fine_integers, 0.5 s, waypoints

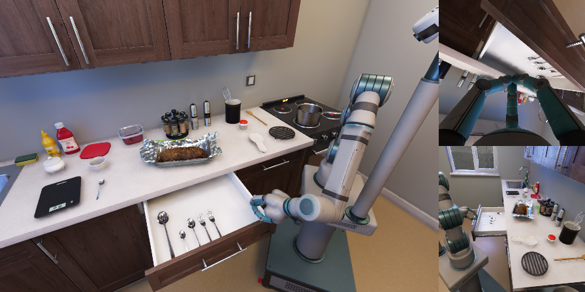R 350 310 189, 67 -38 -64, 53 85 6, 0, tips 0 -8 179, 9 5 179, -8 5 180. Camera 284 880 865, 30 -78 -55, -94 -35 -2
34968,31012,18887,6562,21743,-2330,0,0,-826,17921,920,530,17915,-786,529,17996

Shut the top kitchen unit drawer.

30647,38065,11595,4622,22394,-3370,0,0,-371,17674,507,292,17661,-194,190,17666
